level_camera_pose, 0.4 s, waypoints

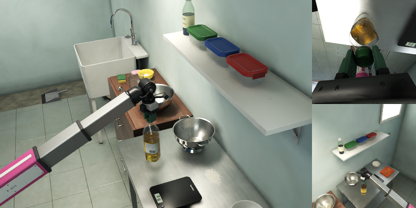R -87 984 1446, 1 100 0, 64 -1 -77, 35. Camera 1255, -3 53 85, 100 6 0
R478746612501600500564499423035

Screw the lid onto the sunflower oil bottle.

R478746612500600501565501424048
